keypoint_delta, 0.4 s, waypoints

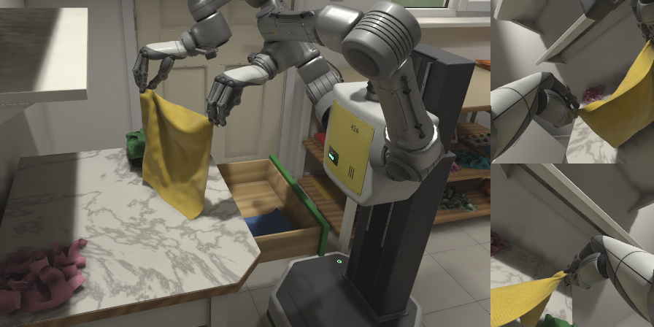R -243 380 1068, -41 91 -10, -88 -42 -22, 0, tips 17 41 135, 24 54 136, 7 52 135, -11 52 132. L -44 394 921, -32 91 -27, 68 42 60, 0, tips 18 -47 132, 26 -61 135, 6 -57 133, -11 -56 131. Base. Camera 1457, 2 49 87, 100 -5 0

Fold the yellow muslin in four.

R499482496503500486505499480t503524491i497487495m499494497r500500500 L520484540511500490515500486t501488495i498511496m500501500r500500500 B500500500
